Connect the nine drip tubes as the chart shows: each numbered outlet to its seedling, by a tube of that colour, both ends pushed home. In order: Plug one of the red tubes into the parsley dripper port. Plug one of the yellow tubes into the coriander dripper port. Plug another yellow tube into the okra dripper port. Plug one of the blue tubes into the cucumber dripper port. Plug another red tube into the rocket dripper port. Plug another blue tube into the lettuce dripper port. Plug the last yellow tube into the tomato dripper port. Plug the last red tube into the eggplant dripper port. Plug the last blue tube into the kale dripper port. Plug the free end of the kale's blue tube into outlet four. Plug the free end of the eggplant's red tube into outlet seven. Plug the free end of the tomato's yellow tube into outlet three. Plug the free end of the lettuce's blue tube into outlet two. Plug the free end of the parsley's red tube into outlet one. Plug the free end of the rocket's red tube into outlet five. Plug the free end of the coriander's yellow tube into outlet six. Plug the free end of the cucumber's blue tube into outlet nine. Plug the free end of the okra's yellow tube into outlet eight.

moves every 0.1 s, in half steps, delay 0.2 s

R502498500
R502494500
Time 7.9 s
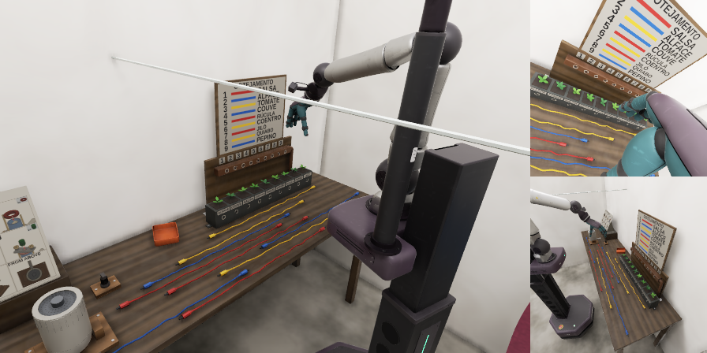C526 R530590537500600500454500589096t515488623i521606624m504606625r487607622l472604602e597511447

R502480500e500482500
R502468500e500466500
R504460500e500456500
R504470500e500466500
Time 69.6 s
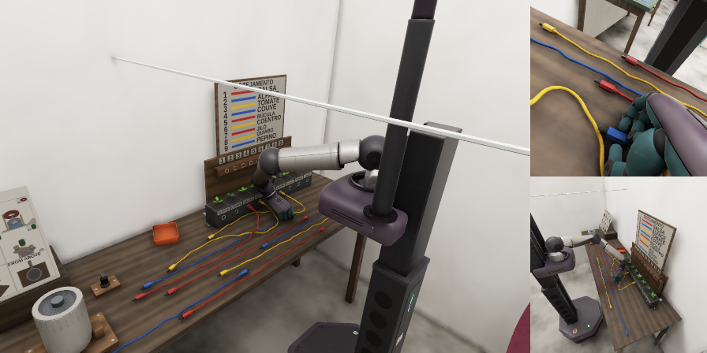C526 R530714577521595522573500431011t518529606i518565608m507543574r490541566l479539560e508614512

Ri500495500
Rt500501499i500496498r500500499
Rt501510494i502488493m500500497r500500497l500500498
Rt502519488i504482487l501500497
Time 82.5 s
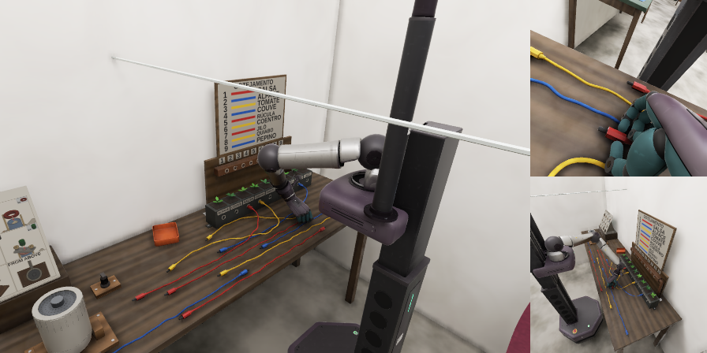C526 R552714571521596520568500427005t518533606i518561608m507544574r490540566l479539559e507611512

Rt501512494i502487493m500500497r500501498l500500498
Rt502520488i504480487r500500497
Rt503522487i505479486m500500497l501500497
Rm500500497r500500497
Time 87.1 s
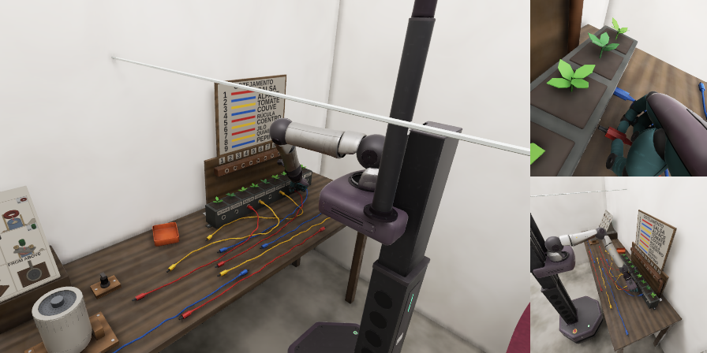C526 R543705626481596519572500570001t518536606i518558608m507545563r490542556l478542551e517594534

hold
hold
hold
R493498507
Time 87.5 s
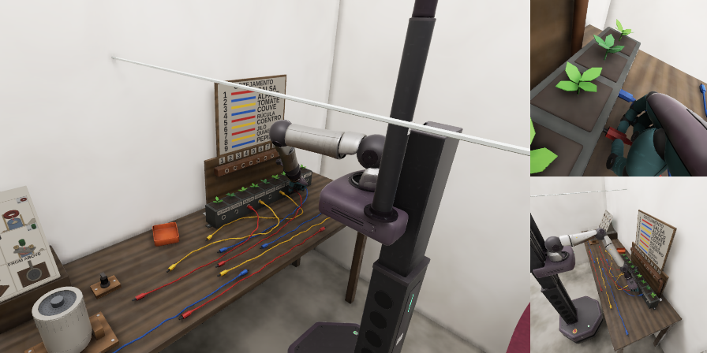C526 R542705627482596519572500569001t518536606i518558608m507545563r490542556l478542551e517595534

R487498509
R483498512
R483498512
R481496512
R481496512
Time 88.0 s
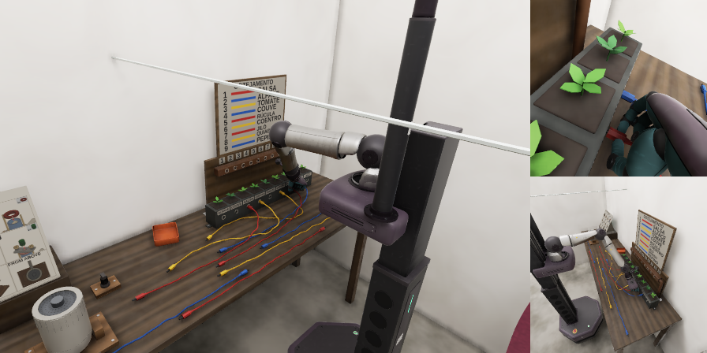C526 R541705628482596519572500569001t517536606i518558608m507545563r490542556l478542551e517596534

R479496512
R479496510
hold
R485498507
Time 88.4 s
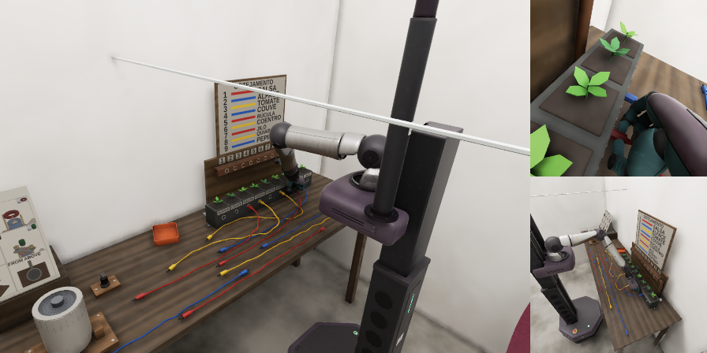C526 R540705629482596519572500569001t517536605i518559608m507545563r490542556l478542551e517597534

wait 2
R490498505
R494498503
R498498500
R500498498t503516490i504482489r500501500
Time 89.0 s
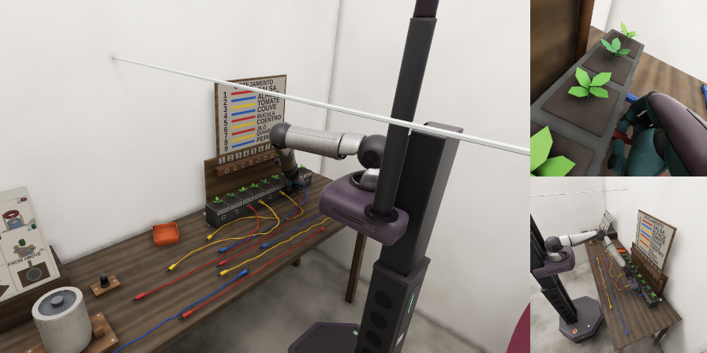C526 R540705629482596519572500569001t517536605i518559608m507545563r490542556l478542551e517597534

Rt501506497i501493497r500501500
Rt500499500i500501500r500499500
Rt499497500i499503500r500499500
Rt500496501i500503500
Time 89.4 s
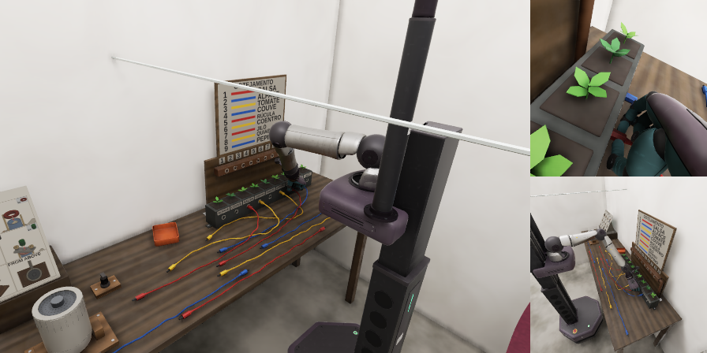C526 R541704628481596519572500569003t517535606i518559608m507545563r490543556l478542551e517596534

Rt500497501
Rt500499500
Rt500501499
Ri500500499
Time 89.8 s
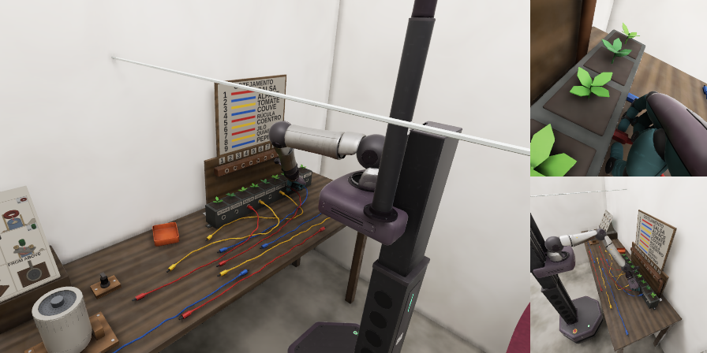C526 R540705628481596519572500570007t517532606i518563608m507545563r490542556l478542551e517596534

hold
R502496500t500498500i499503499m500499502r500500501l500499501
R504486498m500499506r500498503l500500503
R507474493t500497501m500498507r500499506l500499504
R517466484500494500500m500499507l501497504
R524462474500486500500m499500506r500500503l501498505
R532462453500474500500r500500502
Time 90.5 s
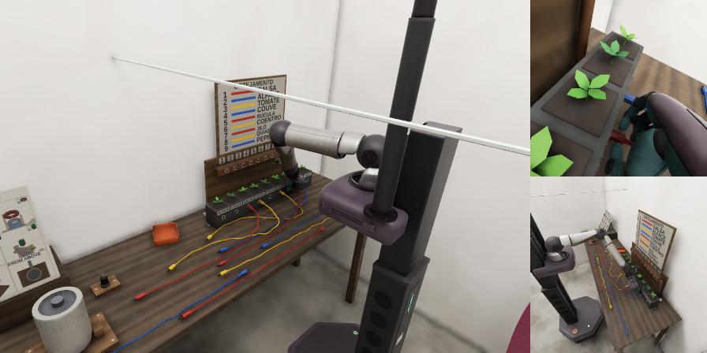C526 R541702628481596519572500570010t517530606i517566607m507543569r490540560l478541554e517592534

R530462429500462502500r500500502
R507474405500454502500r500500502l500500502
R482488387500450502500i500499500m500500501r500500502
R461502379500448502500r500500502
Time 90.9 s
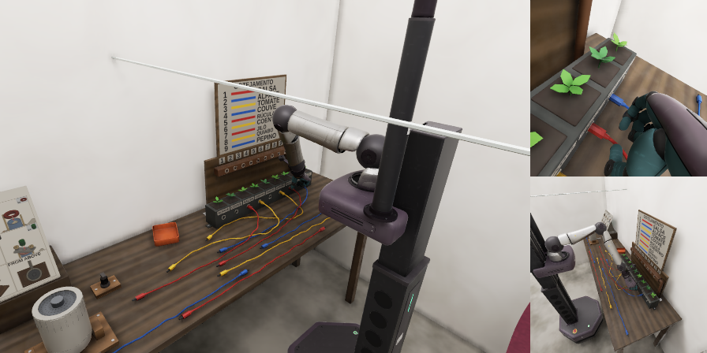C526 R545696619478596516559500580011t517529606i517566607m506543573r490541564l479539558e524573540

R456508376500448502500e499474488
R455510378500450502500e490488483
R455512378500450502500e482498478
R456512377500450502500e480504478
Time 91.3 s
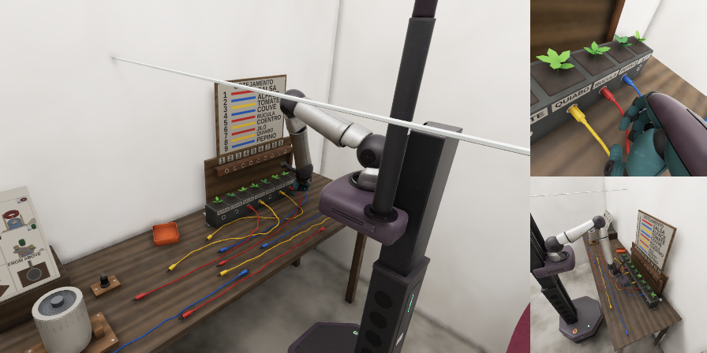C526 R539696598474596509532499595011t517529606i517565607m506543574r490540566l478539560e525567538

R456512377500450502500e476512474
R456512377500450502500e471516469
R456512377498450502500e469520465
R457512379498450502500e466524459
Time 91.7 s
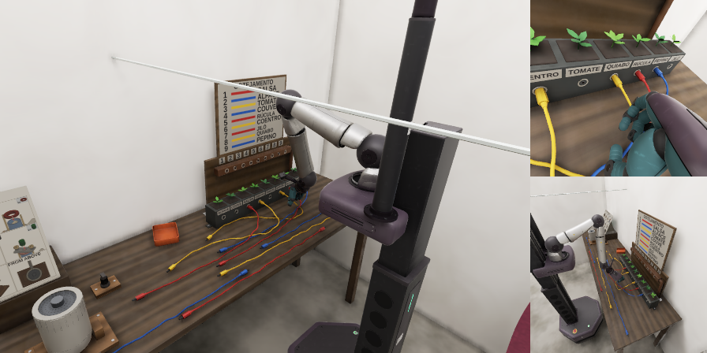C526 R531698577472596502503499600011t517529606i517565607m506543574r490540566l478539560e520568533

R457512379498450502500
R457512379500450502500
R457510379500450502500
R457512379498450502500
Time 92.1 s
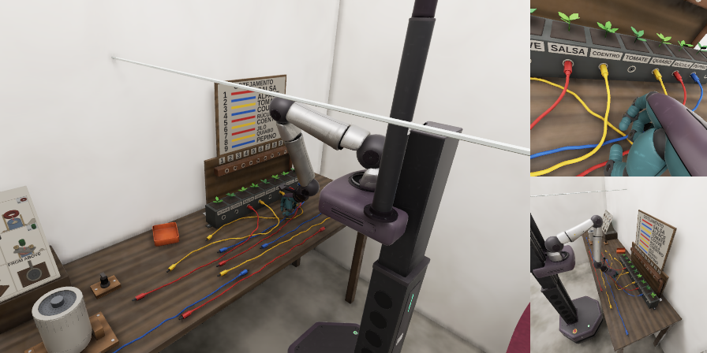C526 R522700556472596493473499596011t517529606i517565607m506543574r490540566l478539560e514572525

R459510381498452502500e468522441
R462510393498456502500e470518440
R469508408500462502500
R478506434500472502500
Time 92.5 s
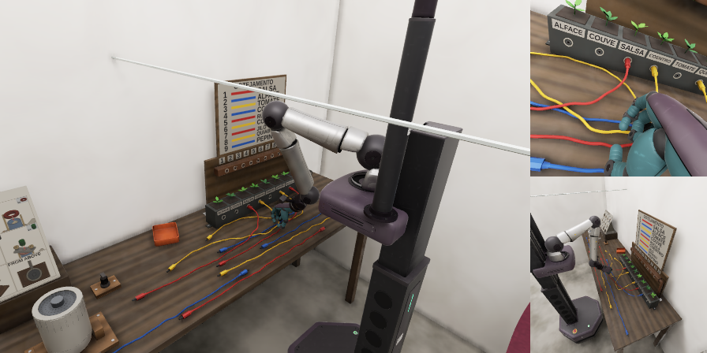C526 R514702535475596485446499584011t517529606i517565607m506543574r490540566l478539560e508575515

R486502455500480500500
R494502474
R497500490
hold
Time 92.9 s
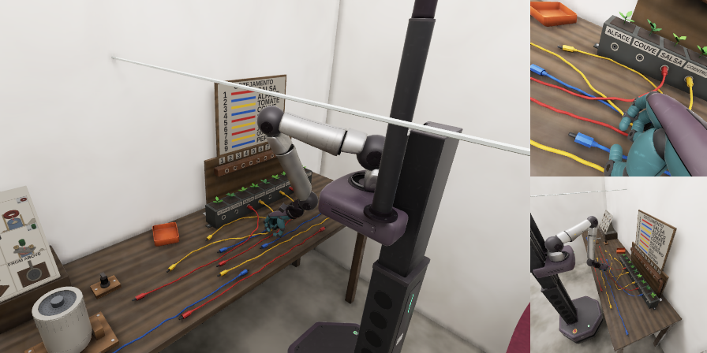C526 R510703524478596481433499574011t517529606i517565607m506543574r490540566l478539560e506576510

hold
hold
R495506492
R489516485498500502500
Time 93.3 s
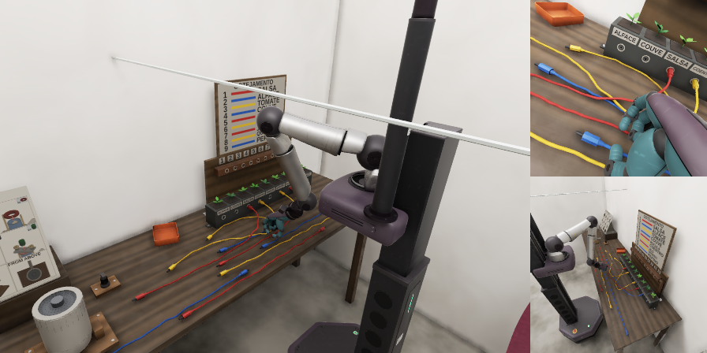C526 R510703523478596481432499574011t517529606i517565607m506543574r490540566l478539560e506576509

R480528478
R476534476498500500500
R478536480
R487534485
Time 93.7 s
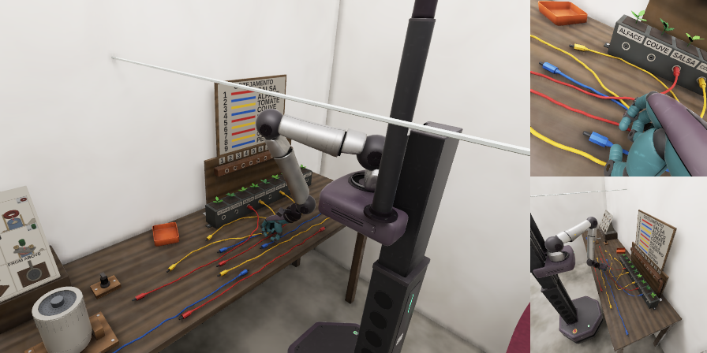C526 R507707520477595480432500574011t517529606i517565607m506543574r490540566l478539560e505580508

R495530492
R500522496
R502514500
hold
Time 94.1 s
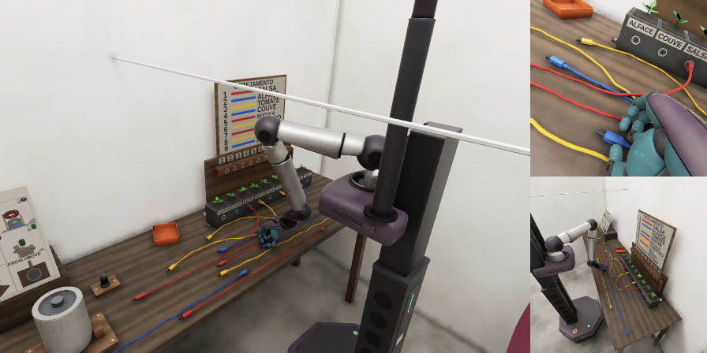C526 R505713518478595480432500574011t517529606i517565607m506543574r490540566l478539560e504584507

hold
R502500500t500505500i500495500
hold
hold
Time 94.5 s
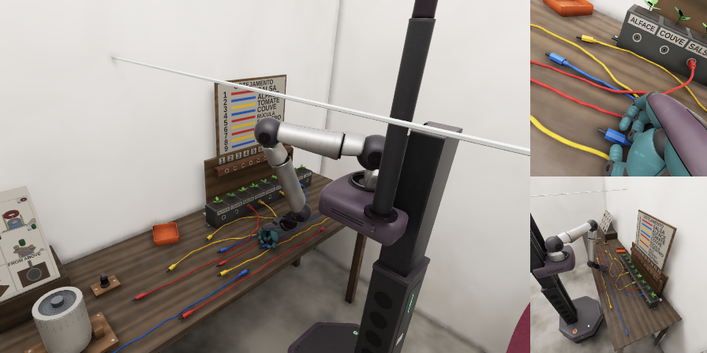C526 R505714518478595480432500574010t517529606i518565608m506543574r490540566l478539560e504585507

Ri500495500
Ri500495500
Ri500498500
Rt501508496i502492496m500500499r500500499l500500499
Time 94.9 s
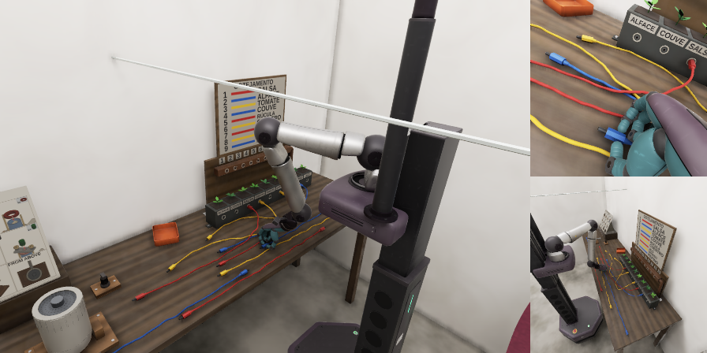C526 R505714518478595480432500574004t517533607i518559608m506543574r490540566l478539560e504585507

Rt502517491i503484490m500500497r500500497l501500497
Rt503523485i505478484
Ri504479485m500500497r500500497
Rm500500497r500500497l501501497
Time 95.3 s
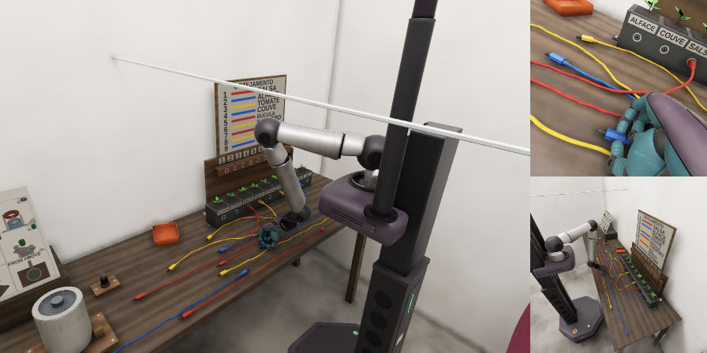C526 R505714518478595480432500574002t518534606i520558608m506543572r490540563l479539557e504585507

Rt503522486m500500497
Rm500500497r500500497
Rt503522486i505478485m500500497r500500497l500500498
hold
Rm500500497r500501497l500500498
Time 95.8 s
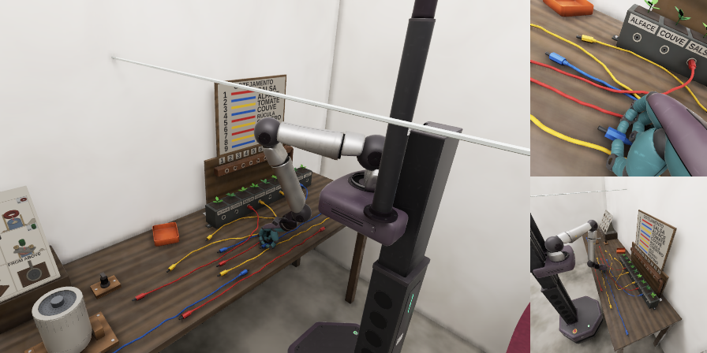C526 R504714518478595480432500574000t518535606i518558608m506543568r490540560l479540554e504585507

hold
R502490500
R502476500500502500500m500501498r499501499l500501499e499474492
R498458502500510500500e503456490
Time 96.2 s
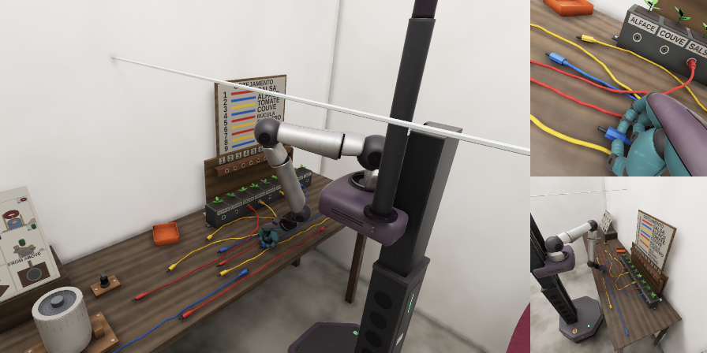C526 R505714518478595480432500574000t518535606i518558608m506543564r491541557l479540552e504585507

R493446507498526502500e505440487
R483442514498542504500m500501499r500502499l500501499e509432487
R472444523496554504500e510426481
R459450532498562504500e512428475
